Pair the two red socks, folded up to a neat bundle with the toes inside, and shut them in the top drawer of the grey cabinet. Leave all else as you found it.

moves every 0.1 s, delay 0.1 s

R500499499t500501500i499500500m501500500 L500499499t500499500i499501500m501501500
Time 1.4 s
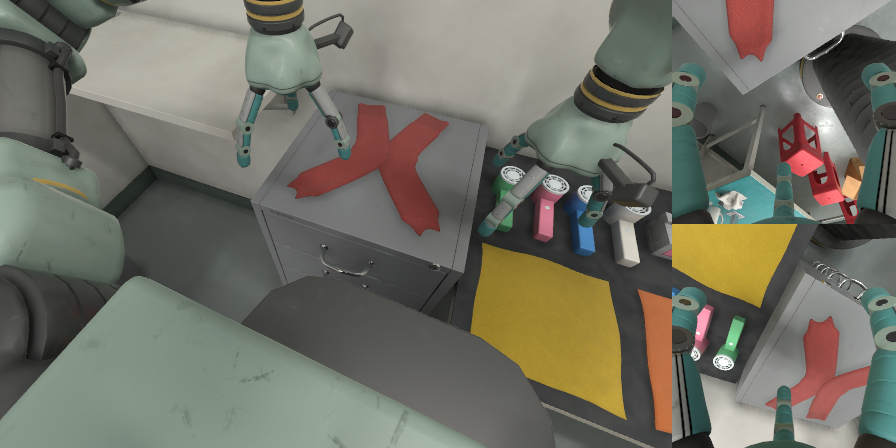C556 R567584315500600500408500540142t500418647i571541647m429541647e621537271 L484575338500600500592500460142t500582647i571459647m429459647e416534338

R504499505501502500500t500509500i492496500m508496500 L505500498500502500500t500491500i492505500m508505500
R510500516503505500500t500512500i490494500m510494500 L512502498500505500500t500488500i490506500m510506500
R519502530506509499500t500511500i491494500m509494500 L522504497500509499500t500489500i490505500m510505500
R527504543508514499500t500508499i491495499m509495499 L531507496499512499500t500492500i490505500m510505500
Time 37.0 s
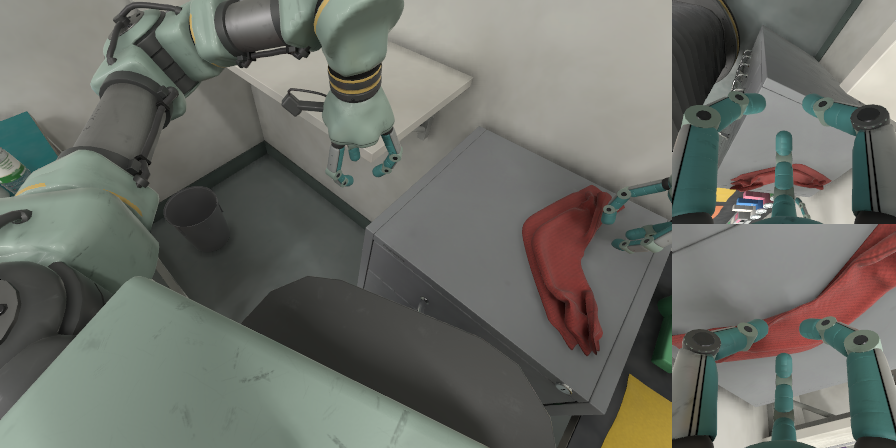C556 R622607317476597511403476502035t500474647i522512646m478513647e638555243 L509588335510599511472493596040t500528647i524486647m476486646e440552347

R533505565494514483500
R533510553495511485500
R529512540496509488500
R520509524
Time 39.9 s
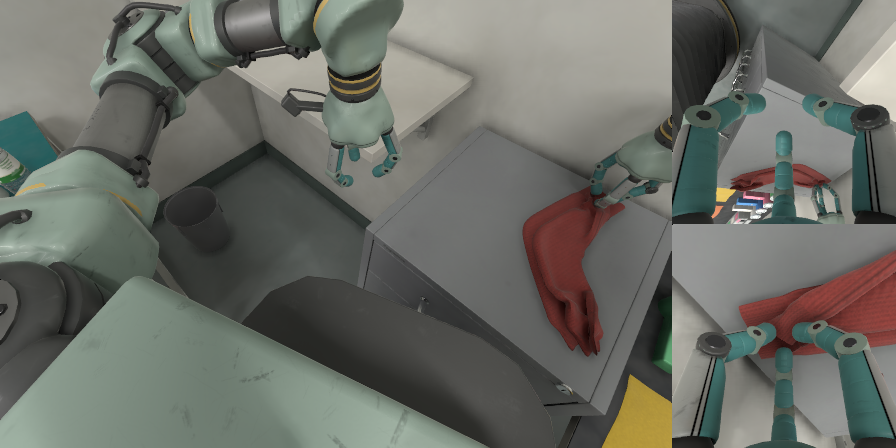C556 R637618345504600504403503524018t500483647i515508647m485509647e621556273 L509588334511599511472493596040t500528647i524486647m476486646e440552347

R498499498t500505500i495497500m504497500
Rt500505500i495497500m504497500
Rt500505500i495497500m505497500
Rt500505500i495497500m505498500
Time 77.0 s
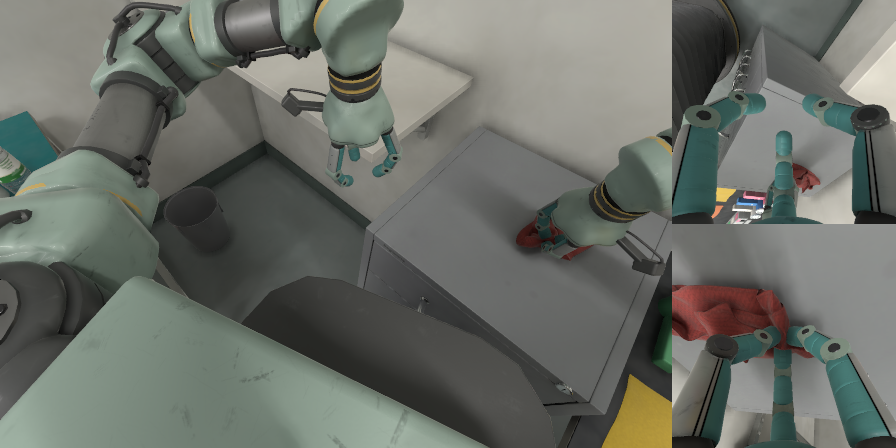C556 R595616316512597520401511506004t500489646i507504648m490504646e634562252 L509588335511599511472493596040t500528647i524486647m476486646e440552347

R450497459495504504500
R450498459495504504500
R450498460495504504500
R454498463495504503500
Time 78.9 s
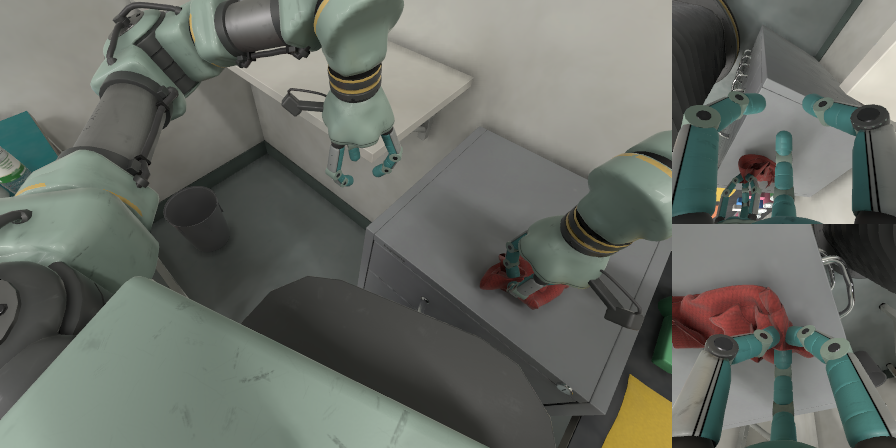C556 R574609296501600504402500522004t500489646i507504648m490505646e631563257 L510588335511599511472493596040t500528647i524486647m476486646e440552347

R542480519489518514500
R543486519488518514500
R545494520488518513500
R546502521488518513500
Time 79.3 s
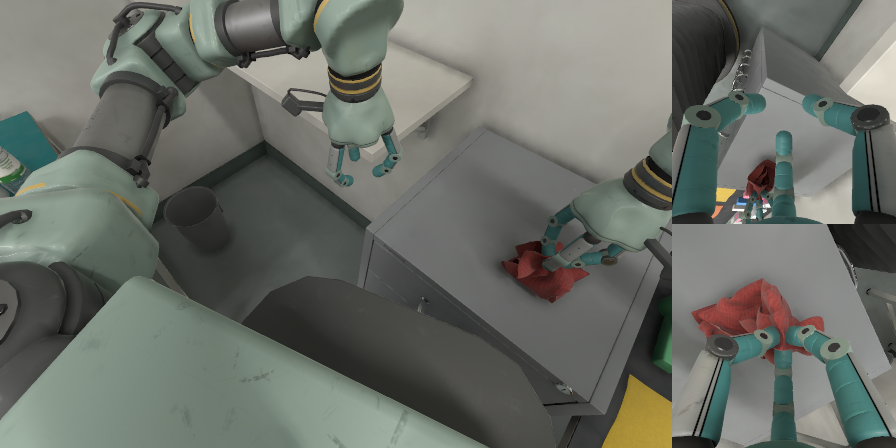C556 R586603302485599492409490540004t500489646i508504648m490505645e634561251 L509588335511599511472493596040t500528647i524486647m476486646e440552347

R548512521489518513500
R547520520489517512500
R541526517491514511500
R533526514493511508500
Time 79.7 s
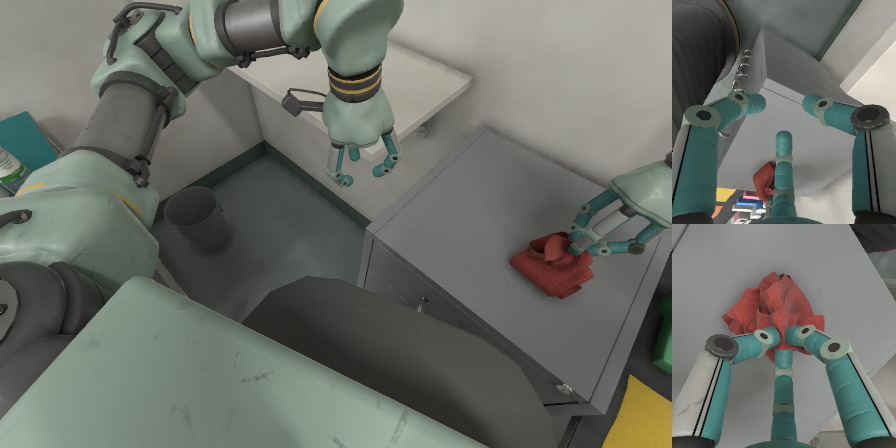C556 R599605309469594484420484558004t500489646i508504648m491505645e635561251 L509588335511599511472493596040t500528647i524486647m476486646e440552347

R521519509496507505500
R511510504498504502500
hold
hold
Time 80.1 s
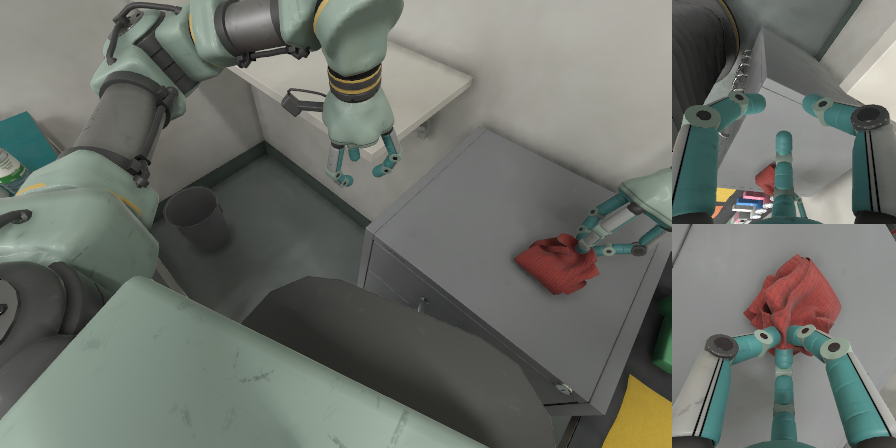C556 R608612312461590481427482566004t500489646i508504648m491505645e633563253 L509588334511599511472493596040t500528647i524486647m476486646e440552347

hold
hold
hold
hold
R499499499
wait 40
R505499499503494503500
R511500498507488506500
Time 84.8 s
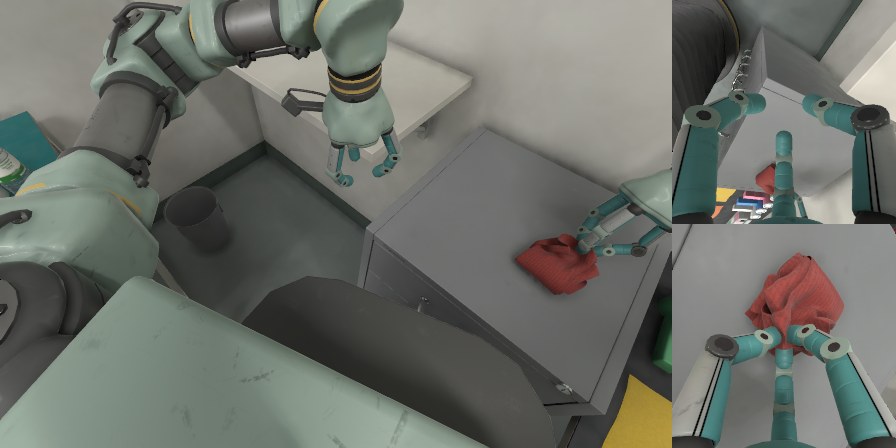C556 R608612313461590482428482567004t500490646i508504648m491505645e633563253 L509588334511599511472493596040t500528647i524486647m476486646e440552347

R516504497509484508500
R516509496510483509500
R512509497508487506500
hold
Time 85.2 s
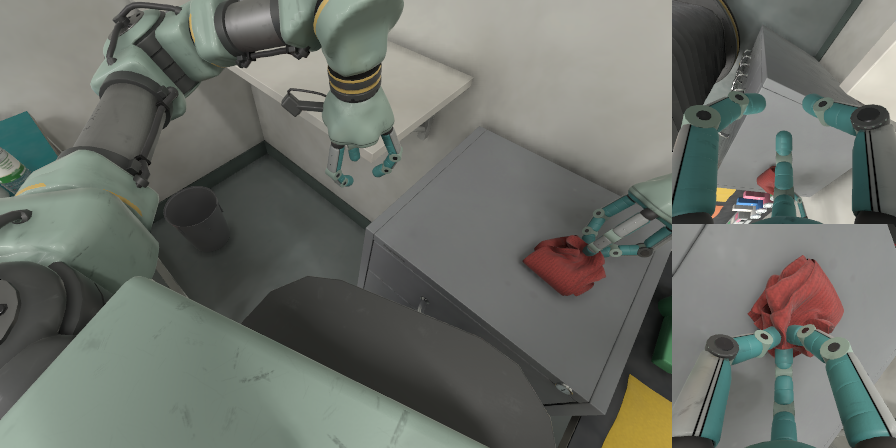C556 R612613312457589482421472555004t500490646i508504648m491505645e634563252 L509588334511599511472493596040t500528647i524486647m476486646e440552347

hold
hold
hold
hold
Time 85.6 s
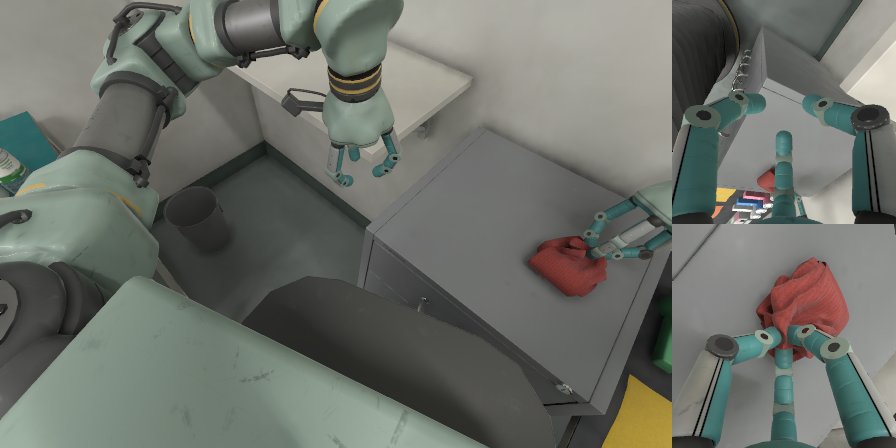C556 R614615312455588483418468548004t500490645i508504648m491505645e634564251 L509588334511599511472493596040t500528647i524486647m476486646e440552347

hold
R499499499
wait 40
R500498499
R501498500t500521486i470483472m526486478
Rt500501496i492496490m506497493
R501498500t500484501i513508498m487508501
R501497500t500480502i518511499m483510502
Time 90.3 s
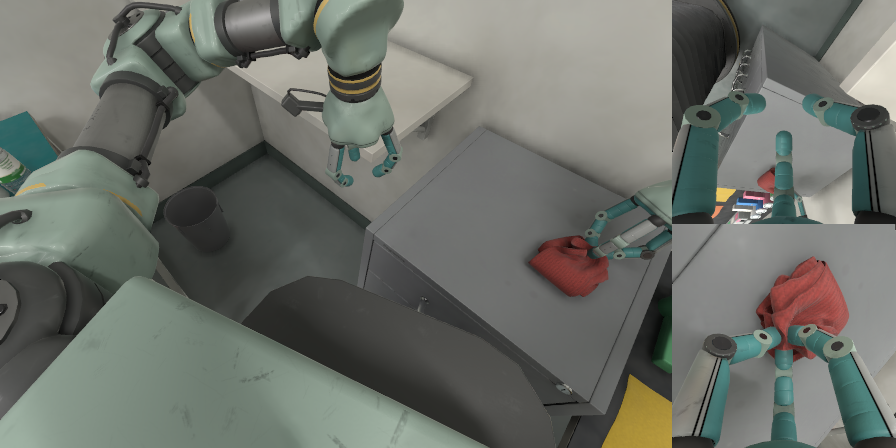C556 R614615312455588483418468548006t500488644i509504646m490505644e634564251 L509588334511599511472493596040t500528647i524486647m476486646e440552347

R502497500t500480502i520512501m481511503
R502497500t500492501i511507501m490506501
R502496500t500499500i503502500m497502500
R502487500501500497500m501500500
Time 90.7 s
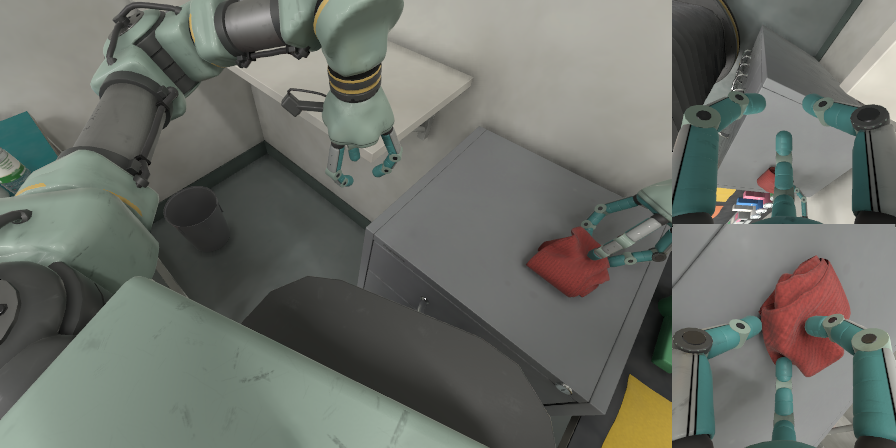C556 R615614312455588483418468548047t500468647i527516646m472516646e634563252 L509588334511599511472493596040t500528647i524486647m476486646e440552347

R502476500503500492500i499499500
R502464502505500487500m501499500
R501458504506500483500
R498459507507500481500
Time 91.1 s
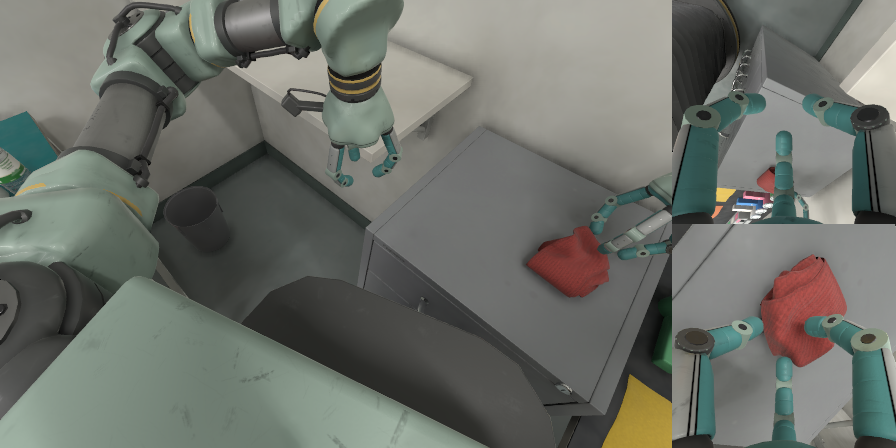C556 R616608313463592486416473547045t500469647i526515646m474515646e635560251 L509588334511599511472493596040t500528647i524486647m476486646e440552347

R496464510508500479500
R494468512508500479500
R494472513508500479500
R494476512507500481500
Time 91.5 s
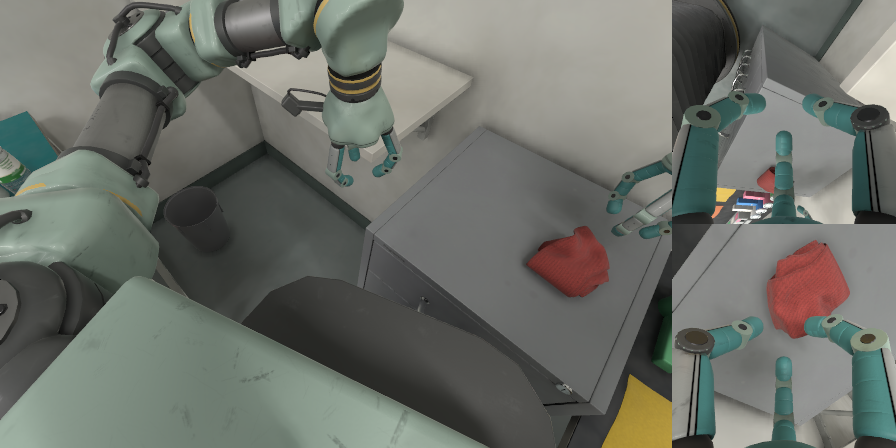C556 R616599316480598493412486546045t500470647i526515646m474515646e635552251 L509588335511599511472493596040t500528647i524486647m476486646e440552347

R495480510506500484500
hold
hold
hold
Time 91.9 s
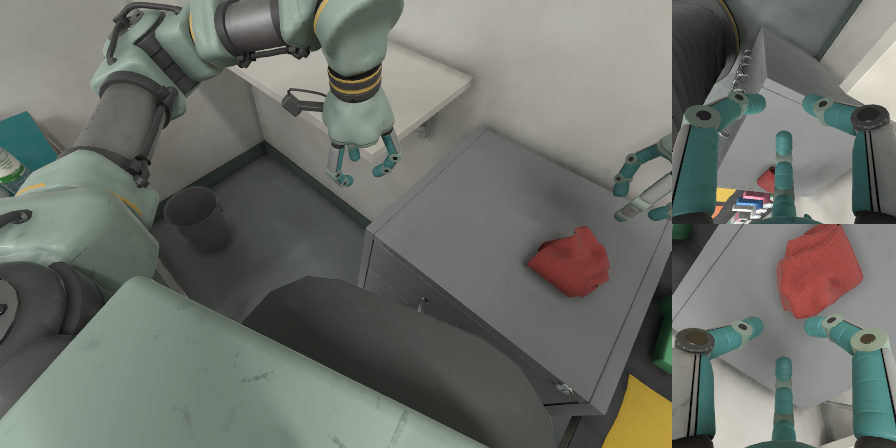C556 R616592320499600500411499545045t500470647i526515646m474515646e634547253 L509588334511599511472493596040t500528647i524486647m476486646e440552347

hold
R499498499
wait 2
B493499505
B481496512
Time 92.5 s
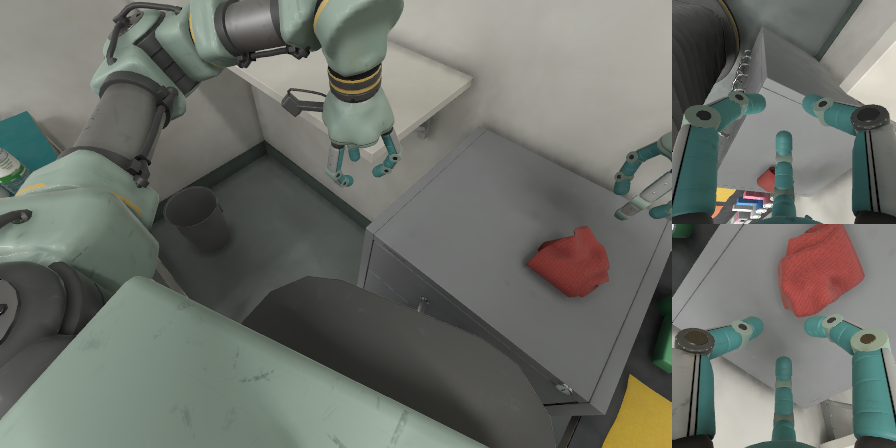C556 R616592320500600500411500545045t500470647i526515646m474515646e634546253 L509588334511599511472493596040t500528647i524486647m476486646e440552347

B466493522
B454490529
B444488535
B439487539
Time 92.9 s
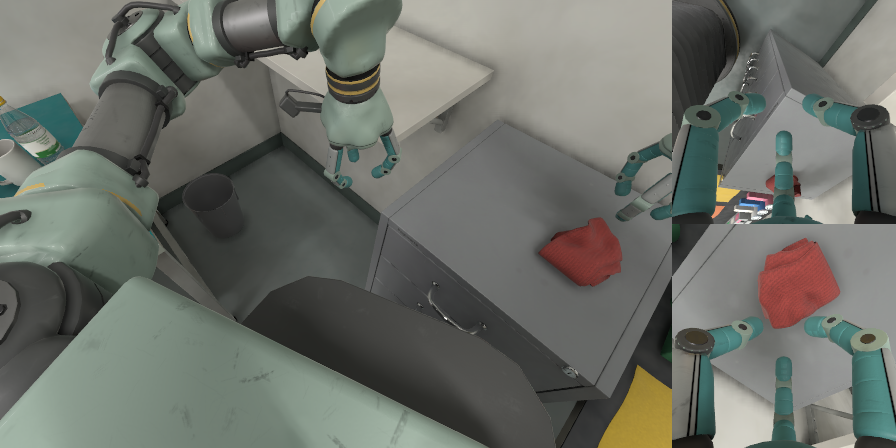C556 R615592318500600500411500545045t500470647i526515646m474515646e635546252 L509588333511599511472493596040t500528647i524486647m476486646e442552349

R500500500 B437486541
B438486540
B443487537
B452490531
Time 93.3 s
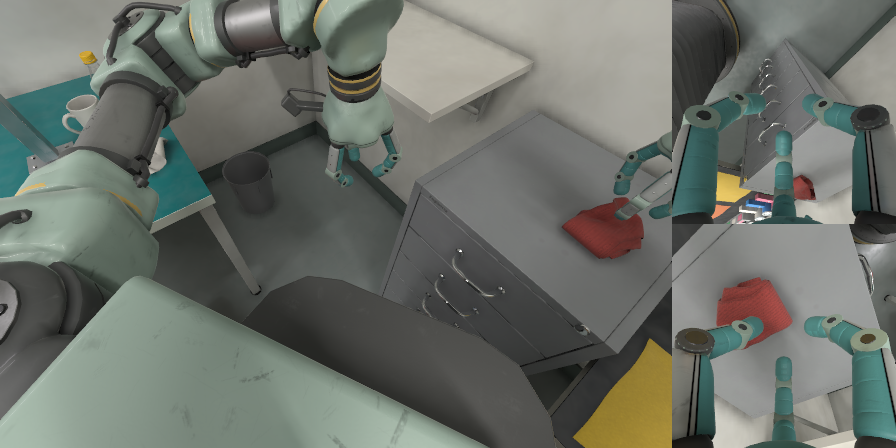C556 R616592320500600500411500545045t500470647i526515646m474515646e636547254 L510588335511599511472493596040t500528647i524486647m476486646e443552351

B463492524
B475495516
hold
hold
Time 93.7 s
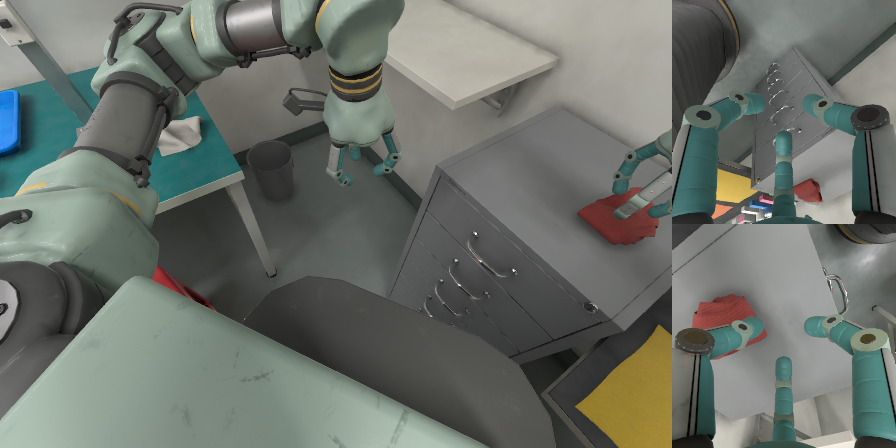C556 R616592321500600500411500545045t500470647i526515646m474515646e635547256 L510588336511599511472492596040t500528647i524486647m476486646e441552350

hold
hold
hold
hold
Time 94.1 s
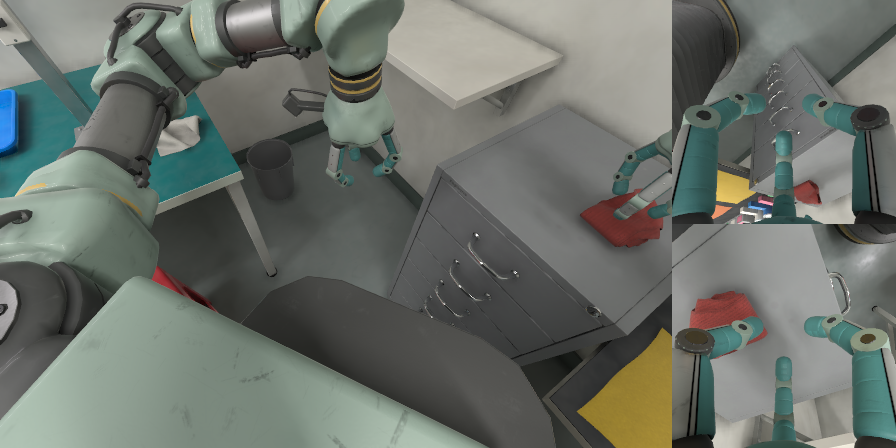C556 R615592320499600500411500545045t500470647i526515646m474515646e633547252 L509588334510599510472493596040t500528647i524486647m476486646e440552346

hold
hold
hold
hold
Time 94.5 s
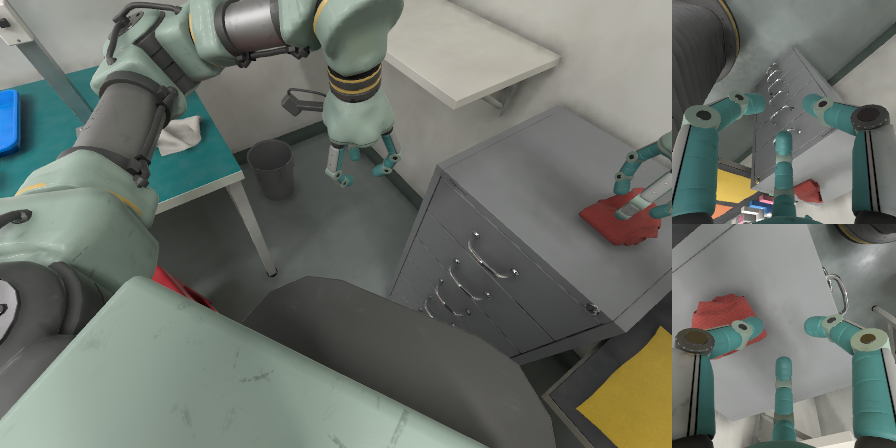C556 R616592320500600500411500545045t500470647i526515646m474515646e634547253 L509588335511599511472493596040t500528647i524486647m476486646e440552347

hold
hold
R509500504500501500500t500495500i504503500m496503500 L511504494501501499500
R520503510t500487500i511507500m489507500 L524510490502503498500
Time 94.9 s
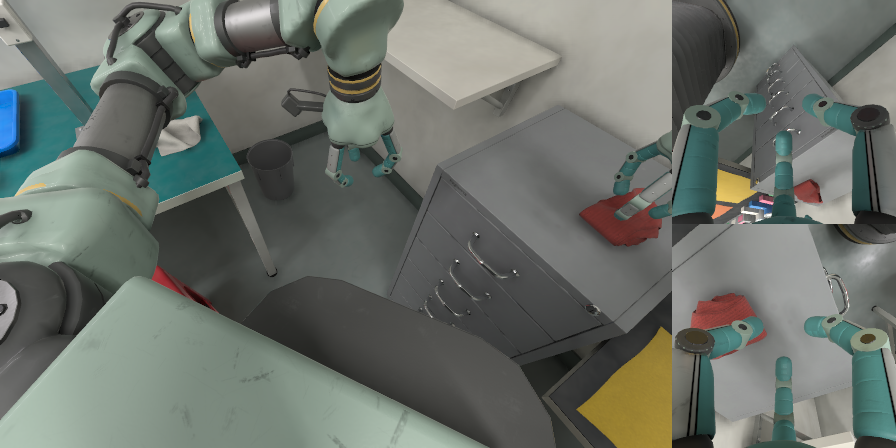C556 R615592320500600500411500545045t500470647i526515646m474515646e634547253 L509588334511599511472493596040t500528647i524486647m476486646e440552347

R533506518500503500500t500480500i518511500m482511500 L539518485503505496500
R543509522500503500500t500476500i522513500m478513500 L550522481504506495500
R549510525500504499500t500474500i524514500m476513500 L555525478504507495500
R550512526501504499500t500474500i523513500m477513500 L558525476505507494500
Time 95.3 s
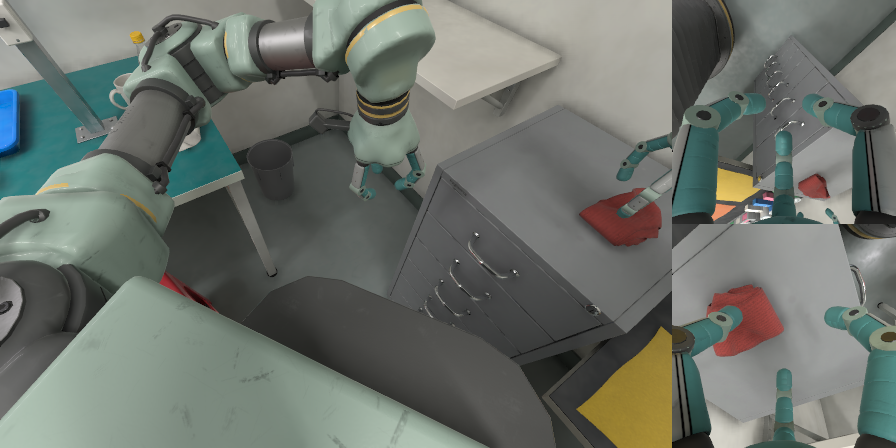C556 R625594325499600500412499547092t500445647i547527647m453527647e633546255 L521593331514598513476491597040t500528647i524486647m476486646e449555348

R548516525501504499500t500484500 L558526476505507494500e553517494
R544522523501504499500t500492499 L559526476505507494500e552514492
R532527516 L559526476505507494500e549508491
R520528510 L559526477504508494500e548504489
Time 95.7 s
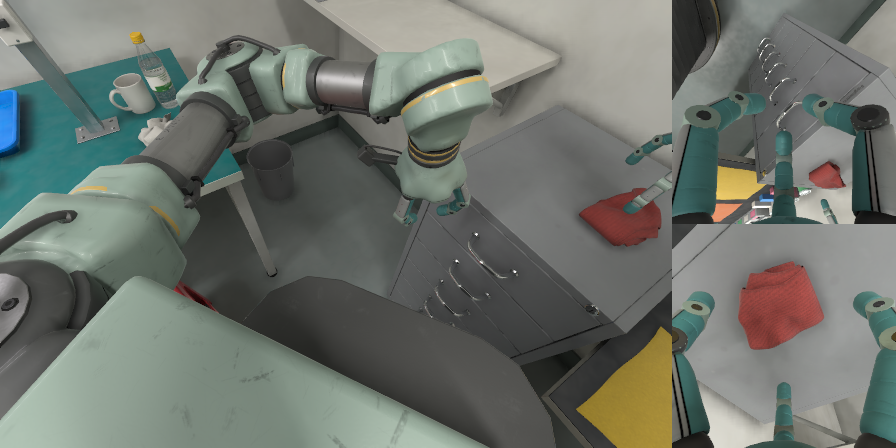C556 R638598333499600500414499550134t500425647i565537647m435537647e628547263 L537601325520597516482487598040t500528647i524486647m476486646e465561347

R509521504 L557528478504507494500e545503488
L556531481504507494500e543506486
L553536486504506494500e539512485
L550541491503505495500e536514484
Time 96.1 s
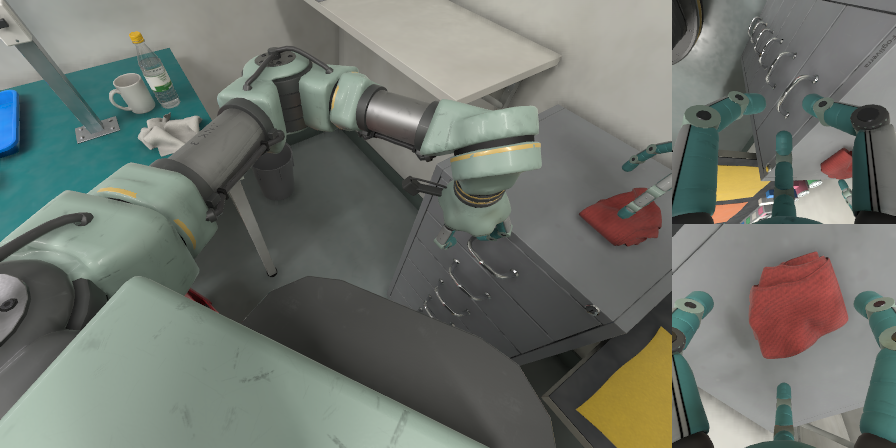C556 R644606335500600500414500552135t500424646i565538647m434538647e626551266 L557611318527594519489483598040t500528647i524486647m476486646e480561343

L545548499502504496500e530521484
L539551505e525526484
L531548508501502498500
L523541509501501499500e514524488
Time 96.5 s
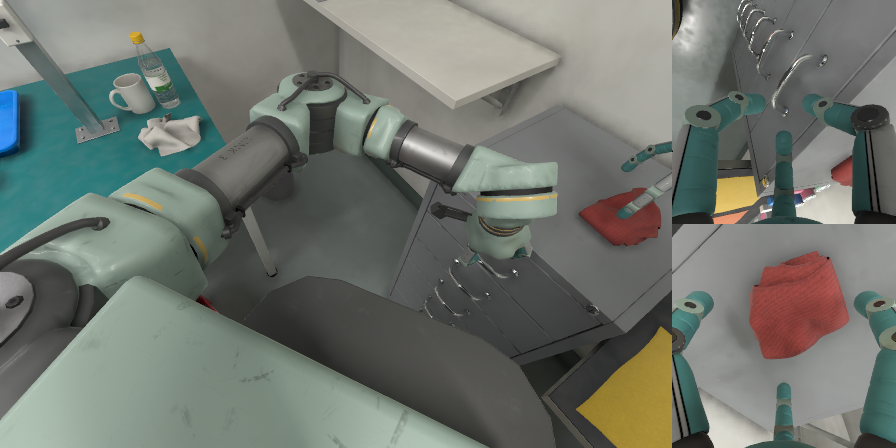C556 R644606336500600500414500552135t500424646i565538647m434538647e625551267 L572625318531593520493482598040t500528647i524486647m476486646e490566338

L513527507e508517492
L506515504e504508496
hold
hold
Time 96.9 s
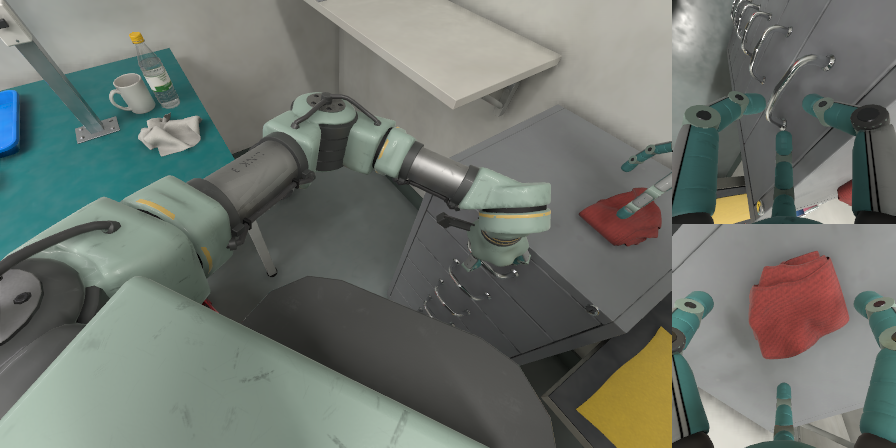C556 R643606336500600500414500552135t500424646i565538647m434538647e625551266 L577634320532593520493481598040t500528647i524486647m476486646e493572336

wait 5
R497498499
hold
hold
hold
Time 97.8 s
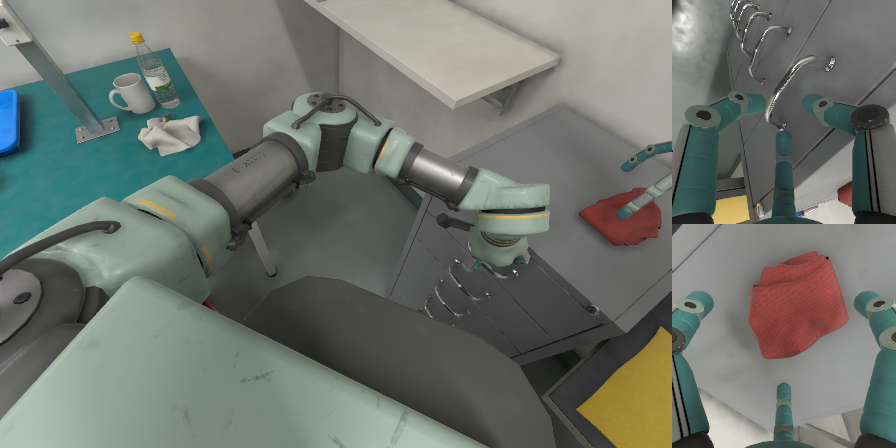C556 R643606336500600500414500552135t500424646i565538647m434538647e626551267 L577634320532593520493481598040t500528647i524486647m476486646e494572335

R495510497500499500500 L503509503
R492522495500498500500 L507520506
R490533494 L510529507
R491536494500498500500 L511531507e508517490
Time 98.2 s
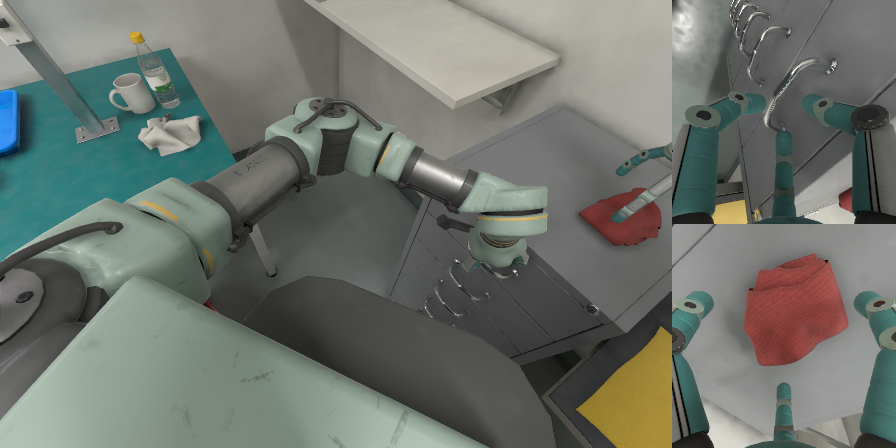C556 R642610335500600500414500551135t500424646i565538647m434538647e626553266 L578638321532593520493481598040t500528647i524486647m476486646e494573335

R493532496 L510529506e509512491
R495526497 L508525506e508509492
R497516498500499500500 L505517504
hold
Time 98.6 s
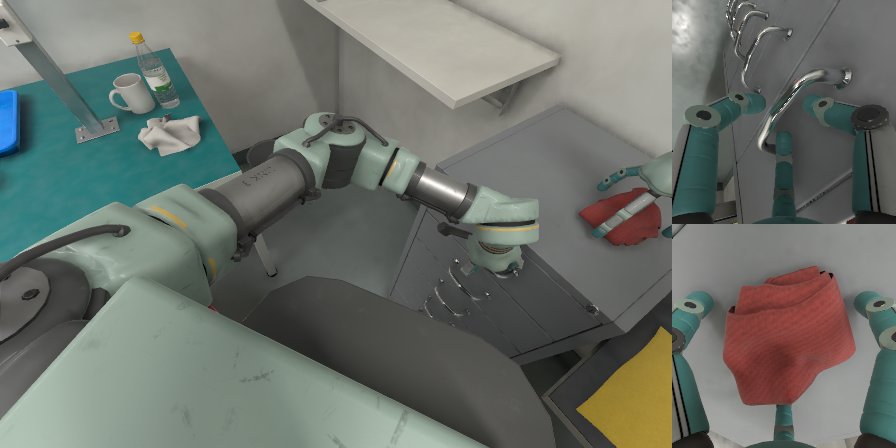C556 R640620334500600500413500550135t500424646i566538647m434538647e627559264 L581647323532593520493481598040t500528647i524486647m476486646e496578332

R498502499
hold
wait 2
Rt500511501i493496500m506496500 L498499499t500495500i496502500m504502500
R499498499t500515501i490494500m510495500
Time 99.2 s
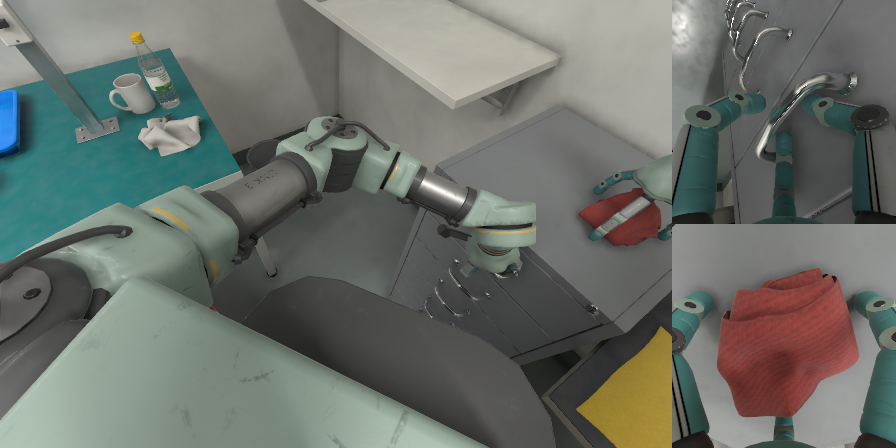C556 R640622334500600500413500549135t500424646i566538647m434538647e627561264 L582649324532593520493481598040t500528647i524486647m476486646e497579331

Rt500512500i490494500m509495500 Lt500495500i496502500m504502500
Ri490495499m509495499 Lt500495500i496502500m504502500
R499498500t500502500i490494500m509495500 Lt500495500i496502500m504503500
Rt500503500i490494500m510494500 L498498499t500495500i496502500m504503500
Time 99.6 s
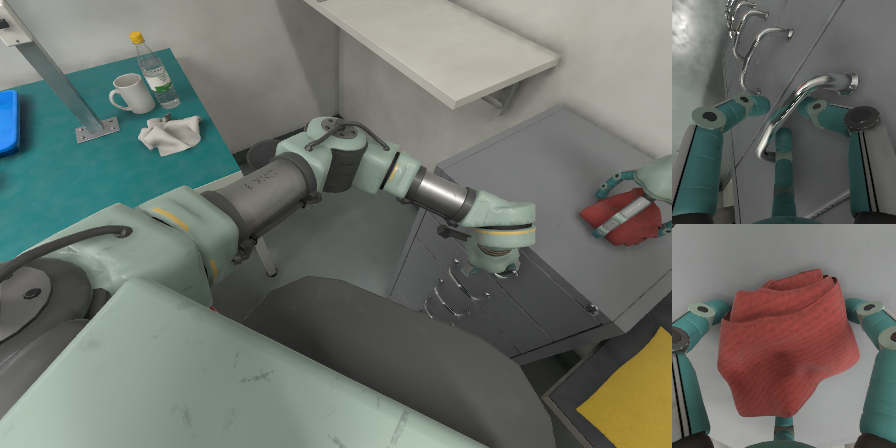C556 R641622334500600500413500549109t500438647i554531647m445532647e627561264 L582649324532593520493481598029t500522647i520489647m480488647e497579331

Rt500505500i489494500m510494500 Lt500495500i496503500m504503500
Rt500508500i489494500m510494500 Lt500495500i496503500m504502500
Rt500509500i490494500m510494500 Lt500495500i495503500m505502500
Rt500509500i495497500m510494500 Lt500495500i495502500m505502500
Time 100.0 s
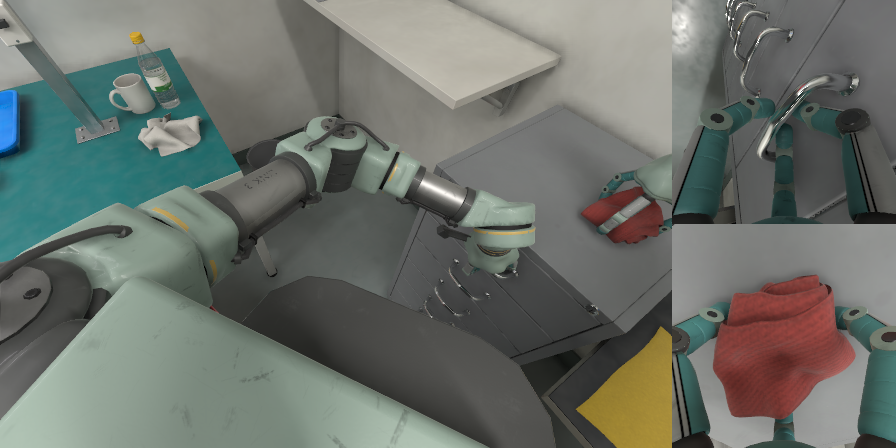C556 R641622334500600500413500549086t500444647i541524646m457525647e626561264 L582649323532593520493481598018t500515647i515492647m485492647e497579332

Rt500508500i496497500m504497500 Lt500495500i495502500m505503500
Rt500511500i496498500m504498500 Lt500495500i495503500m505503500
Rt500505499i492496499m508496498 L495498497t500495500i495503500m505503500
Rt500517496i476486492m525486491 L491498495t500495500i495503500m505503500
